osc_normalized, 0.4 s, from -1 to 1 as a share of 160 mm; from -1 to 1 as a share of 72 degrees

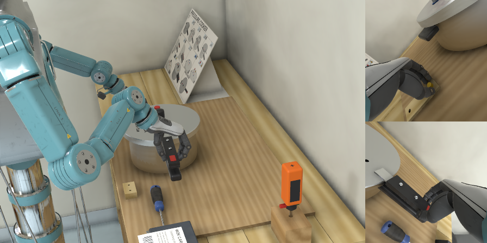R 406 -161 157, 0 0 -100, 99 -16 0, 27, tips 15 25 124, 21 66 126, 5 66 125. L 419 316 40, 0 -1 -100, -96 29 0, 20, tips 15 -29 125, 24 -64 125, 6 -64 125. Base. Camera 34 -1503 994, 26 85 -46, 94 -33 -7

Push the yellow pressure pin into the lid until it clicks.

[0.000, 0.000, 0.000, 0.000, 0.000, 0.000, 0.75, 0.000, 0.000, 0.000, 0.000, 0.000, 0.000, 0.000, 0.000, 0.000, 0.000, 0.000, 0.000, 0.000, 0.000, 0.000, 0.93, 0.000, -0.041, 0.000, 0.000, 0.035, 0.001, 0.000, 0.044, 0.001, 0.000, 0.000, 0.000]
